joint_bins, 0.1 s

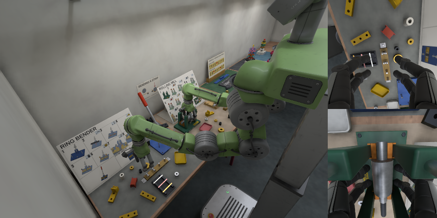R joints -16 -3 69 33 42 -121 57, 532 -68 57, 0 0 -100, 100 0 0, 50, tips 18 -33 146, 18 33 146, -18 33 146, -18 -33 146. L joints 35 -18 83 49 118 151 -107, 416 434 145, 0 0 -100, 98 -17 0, 51, tips 18 33 147, 18 -34 147, -18 -34 147, -18 33 147. Torso joints 740. Base. Camera -61 698 841, 61 -55 -58, -71 -71 -7

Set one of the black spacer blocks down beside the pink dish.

128 128 129 128 129 127 128 107 128 128 128 128 128 128 128 127 128 128 128 128 127 128 129 128 127 129 128 104 128 128 128 128 128 128 128 128 128 128 128 128 128 128 128 128
